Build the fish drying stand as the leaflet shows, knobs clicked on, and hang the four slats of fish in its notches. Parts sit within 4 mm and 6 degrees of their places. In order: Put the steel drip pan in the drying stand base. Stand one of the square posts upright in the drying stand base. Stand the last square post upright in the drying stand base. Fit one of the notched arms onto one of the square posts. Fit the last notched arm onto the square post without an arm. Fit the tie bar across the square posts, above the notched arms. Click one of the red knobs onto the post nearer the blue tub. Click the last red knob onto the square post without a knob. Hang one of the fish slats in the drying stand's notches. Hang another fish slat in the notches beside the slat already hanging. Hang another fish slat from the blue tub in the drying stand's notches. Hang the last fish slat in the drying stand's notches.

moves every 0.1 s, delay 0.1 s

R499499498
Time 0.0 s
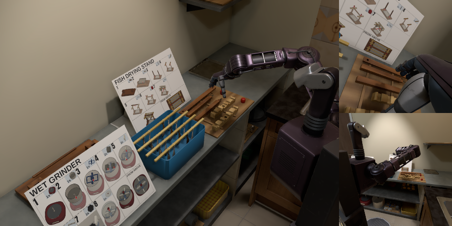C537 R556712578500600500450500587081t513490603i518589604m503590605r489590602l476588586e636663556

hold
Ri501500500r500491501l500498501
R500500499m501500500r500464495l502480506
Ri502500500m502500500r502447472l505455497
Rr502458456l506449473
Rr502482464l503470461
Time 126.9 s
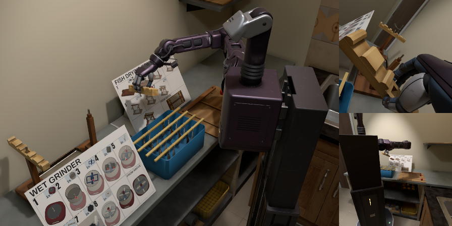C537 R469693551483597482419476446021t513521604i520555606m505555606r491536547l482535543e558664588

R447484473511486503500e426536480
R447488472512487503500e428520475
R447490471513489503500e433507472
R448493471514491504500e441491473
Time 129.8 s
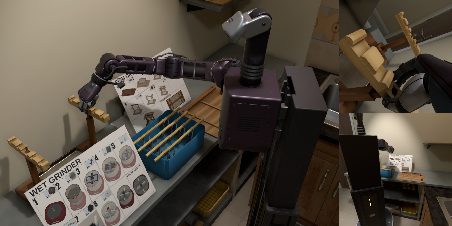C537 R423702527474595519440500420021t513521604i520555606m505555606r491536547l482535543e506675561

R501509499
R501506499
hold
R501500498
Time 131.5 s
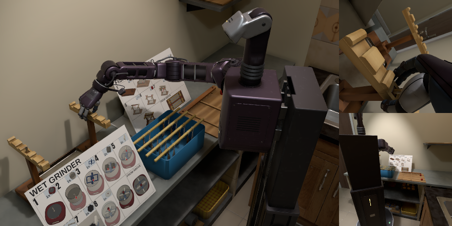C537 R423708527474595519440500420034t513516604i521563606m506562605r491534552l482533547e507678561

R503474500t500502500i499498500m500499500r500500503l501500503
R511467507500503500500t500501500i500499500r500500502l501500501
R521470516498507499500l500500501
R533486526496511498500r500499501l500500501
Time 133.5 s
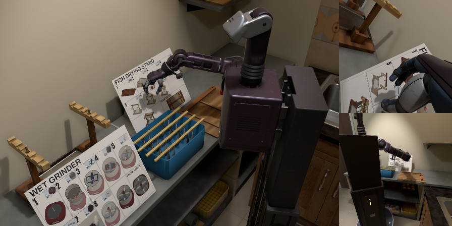C537 R485718583483599498402483489032t513517604i520562606m506562605r491533556l482533550e578687579

R542522539491517500500
R541523537491517500500
R541523536492516499500
R541523536492516499500
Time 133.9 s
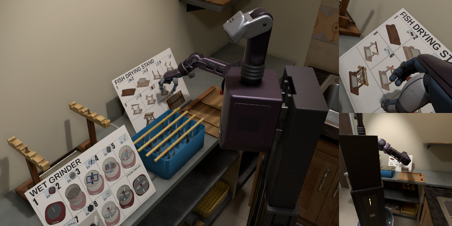C537 R504727601480597489403483518032t513517604i520562606m506562605r491533556l482533550e592695569

R541522536492516499500
R541523535493515498500
R542523534493515497500e508496498
R541523534493515497500
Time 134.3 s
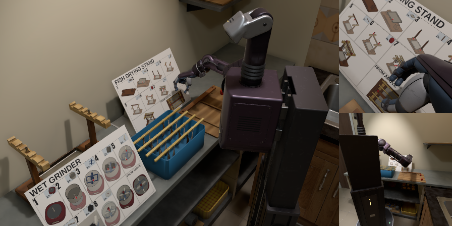C537 R521736616479596483409488540032t513517604i520562606m506562605r491533556l482533550e596696566

R542522534494515496500
R541522533494514496500
R537520528495512496500
R530517523496510496500
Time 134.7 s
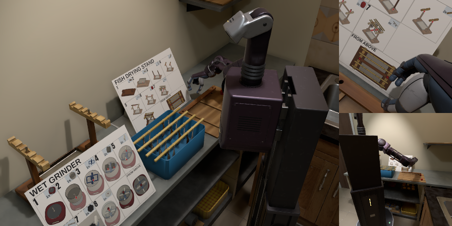C537 R536744628480595478417495556032t513517604i520562606m506562605r491533556l482533550e596695567

R519511514498506497500
R508504506499503498500
hold
hold
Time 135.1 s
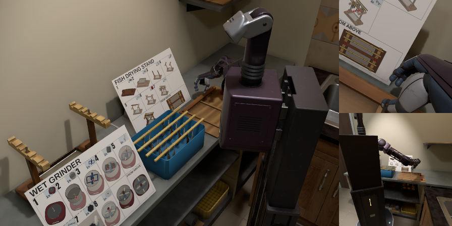C537 R543748633481595477422500562032t513517604i520562606m506562605r491533556l482533550e593694569

hold
R499500499
hold
R498503499
R497509499
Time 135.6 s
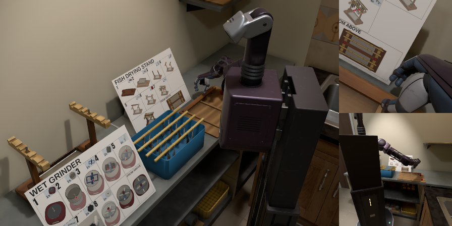C537 R543749633481595477422500562032t513517604i520562606m506562605r491533556l482533550e593694569

R496514499
R495517499
R496517499499499500500
R497517499
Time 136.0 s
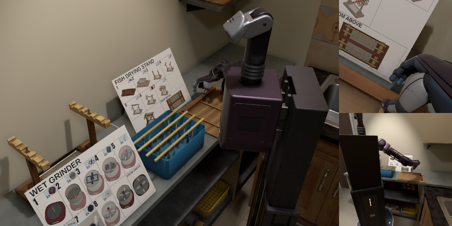C537 R542754633481595476422500562032t513517604i520562606m506562605r491533556l482533550e590696570

R498516500
R499515499
R499511499
hold
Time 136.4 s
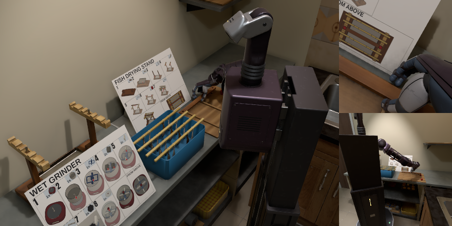C537 R541761634481595475421500561032t513517604i520562606m506562605r491533556l482533550e584698571

hold
hold
Rt499505500i500494500m500495500
hold
Ri500494500m500495500
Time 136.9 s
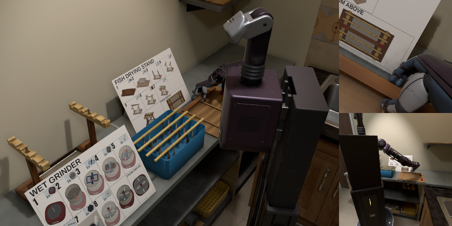C537 R541761634481595476421500561027t513518605i520557606m506559605r491533556l482533550e583698571

Rt499505500i500494500m500495500
R500502498t499505500i500493500m500495500
Rt499501500i500498500m499494500
Ri499499499m499494499
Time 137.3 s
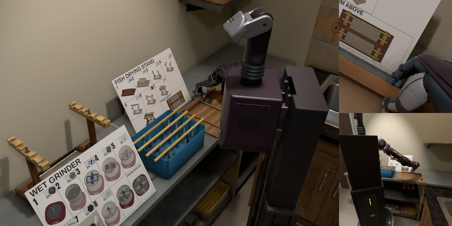C537 R541761634481595476421500561023t513519605i521553606m506557606r491533556l482533550e583698571

Rm500493499
Rm500493499
Rt500503499m500497499
Rt500508498i500496499m499496498r500500499l500500499
Rt500512497i499494498m499494497r500500498l500500498
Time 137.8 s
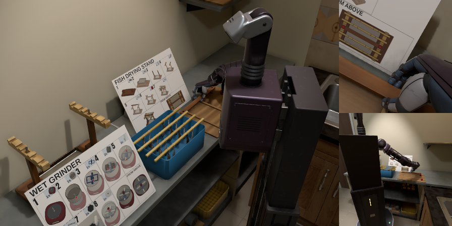C537 R541761634481595476421499561022t513520604i520554606m506556606r491533555l482533550e583698571

R501502497t501514497i499492498m499492497r500500497l501500498
Rt501512497l501500498
R501497497r500500498l501500498
R501490497i498491497r500500498l501500498
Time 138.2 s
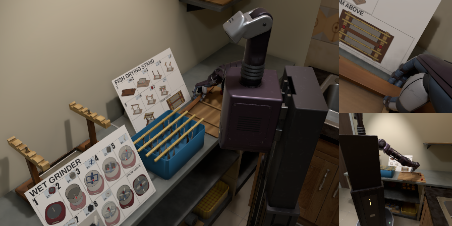C537 R541761634481595476421500561020t513523604i520554606m505556605r491533553l482533548e583698571

R501479498m500491497r500500498l500500498
R500469498t501508499i499493498m500495498r500500498l500500498
R499468498m500496499r500500498l500500498
R499474499t502511498r500501498
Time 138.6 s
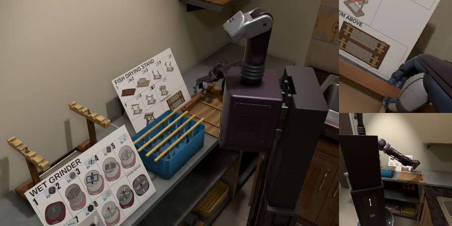C537 R542753634481595476421500561020t512520605i520552605m505553605r492533550l482533545e589695570

R499483499t502513497m500496499r500501498l500501498e505496500
R499492499t502514496i499493498m500495498
Rr500501499
Rl500501499
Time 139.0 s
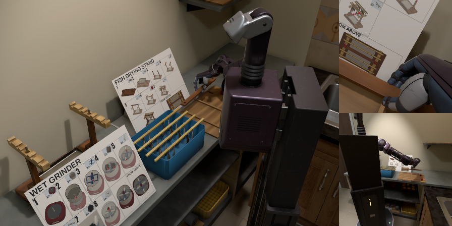C537 R541747634481595476421500561019t513521605i520553606m506554605r492534548l482534543e592693570

Rr500501499
hold
hold
R498499498
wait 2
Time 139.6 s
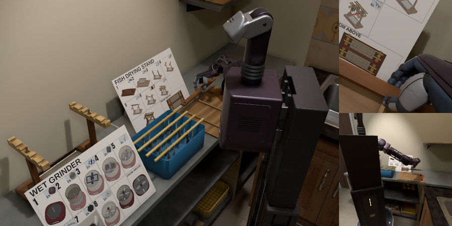C537 R541747634481595476421500561019t513521604i520553606m506554605r492535547l482535543e592693570

hold
R499497499
R499492499e498493501
R499484499e498485501
R499476499e499479501
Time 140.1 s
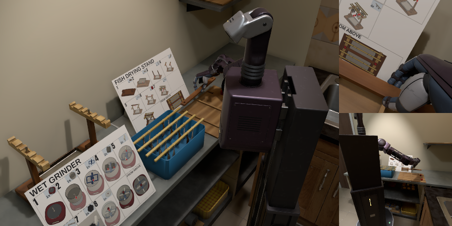C537 R541745634481595476421500561019t513521604i520553606m506554605r492535547l482535543e592690571

R499473499e501477501
R499477499e500479501
R499481499t502511498r500501500e498481500
R499482498t502509498i499494498m499496499e497482500
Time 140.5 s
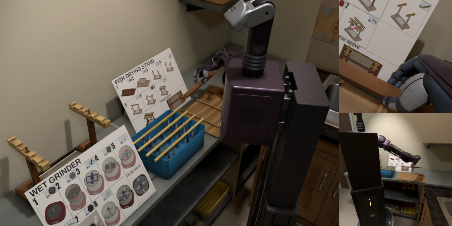C537 R541735634481595476421500561019t513521604i520553606m506554605r492535547l482535543e593682571

R500479498e498480500
R500476499t501510498e499478501
R499478499m500497499e499479501
R499482499e498481501
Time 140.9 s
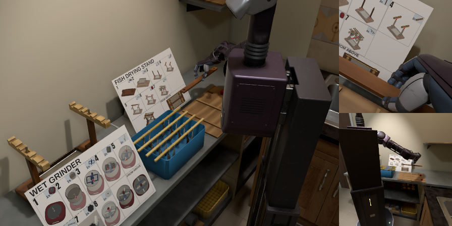C537 R541727634481595476421500561020t514521605i520553605m505553606r492536547l482535543e593673571

R499485499e497483500
R499489499e495486500
hold
hold
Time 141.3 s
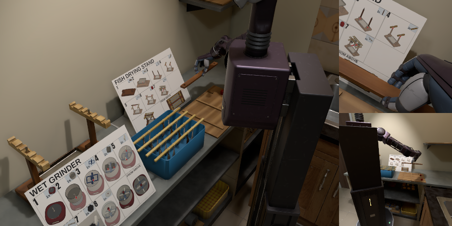C537 R541722634481595476421500561020t513521605i520553605m505554606r492536547l482535543e592668570

hold
R499499499
hold
R498498496500500501500
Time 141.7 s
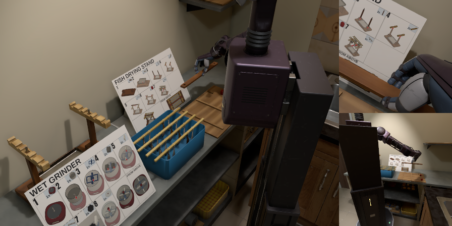C537 R541722634481595476421500561020t513521605i520553605m505554606r492536547l482535543e592668570

R493495487499500505500
R486492477497500509500
R478489465495500513500
R471487458493500516500
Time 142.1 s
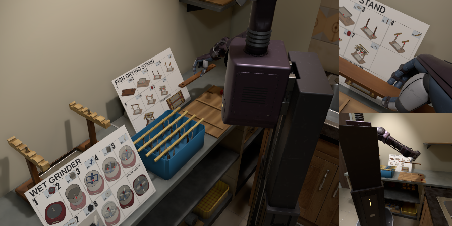C537 R536719626471592472421494562020t513521605i520553605m505554606r492536547l482535543e596672565

R467487455492500517500
R465488455492501516500t500512497i499493498m500496498
R464489456491502515500t500513497
R464489458491503514500t501514497m500495498e497521476
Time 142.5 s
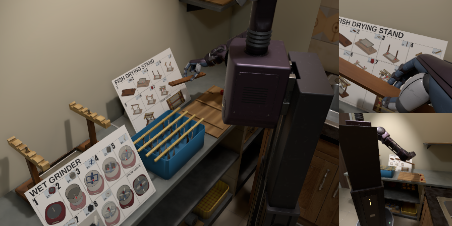C537 R522714608452580463425484564020t512521605i520553605m505554605r492536547l482535543e599680555

R467490463492503511500e495518480
R472491469494502508500t502513497i499492498e497511486
R473490472495502508500t502511498i499493498m500496499e516479513
R471490470494502507500t501509498i499494498m500497499e525446540
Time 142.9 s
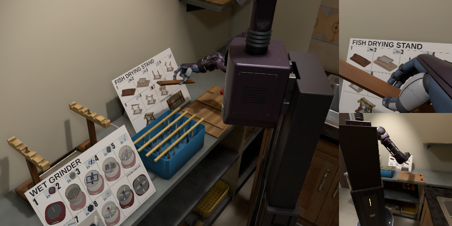C537 R511710595441570459429480568020t513521605i520553606m506554605r492536547l482535543e598684550

R470492465491503506500t501511498m499496499e515437550
R467491461490504505500t502512497i499493498m499495498e494448546
R463489458490504504500e479460541
R460488456491503503500t502510498i499494498m500497499e468471536
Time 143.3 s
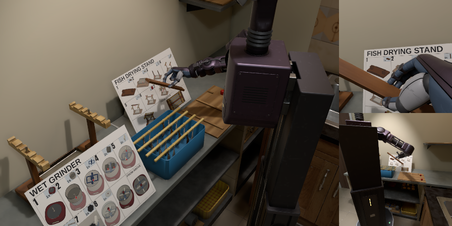C537 R496705579433558453435483574020t513521605i520553606m505554605r492536547l482535543e601659571

R461488458492503502500e463483528
R461487458492503501500e461493521
R462487459493502500500t501512497i499493498m500496498e461503514
R461486458494501498500t501513497e461511508
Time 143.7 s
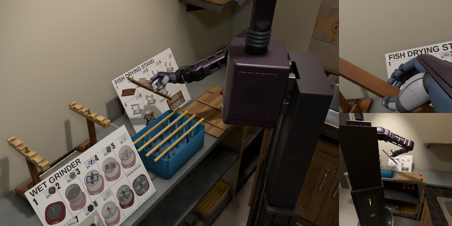C537 R482701564430552450438490578020t513521605i520553605m505554606r492536547l482535543e589655579

R462487457494500497500m500495498e461517503
R462487456494499496500i498492498e458520499
R461487457495499496500
R460487457497498495500
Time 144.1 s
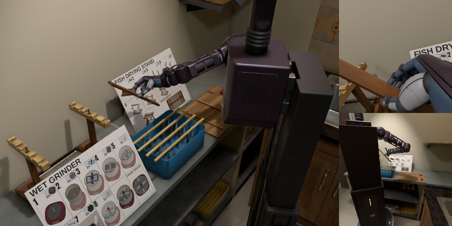C537 R467696547432551447438499578020t513521605i520553606m505554605r492536547l482535543e573661580

R460487456498497494500
R459488456500496492500
R459488457502495492500
R458489458503495491500e439508477
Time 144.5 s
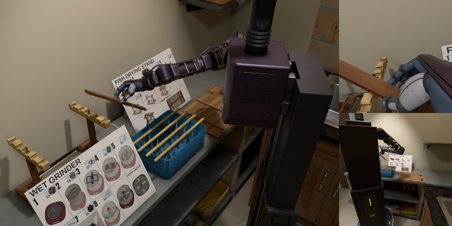C537 R451692530440556443435507576020t513521605i519553606m505554605r492536547l482535543e552672574

R457490458505494490500e437502473
R456491459508494489500e435492471
R455492462511493489500e436485468
R455494467513493489500e441480465
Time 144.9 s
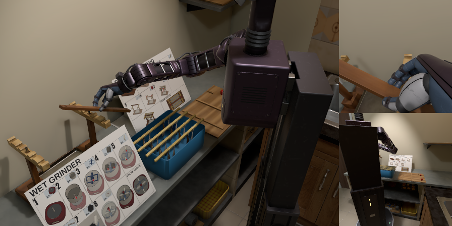C537 R434689513454569444430510571020t513521605i519553606m505554605r492536547l482535543e526673563

R456496471514493489500
R457498476515494489500
R458501481516495489500
R458504487517496490500
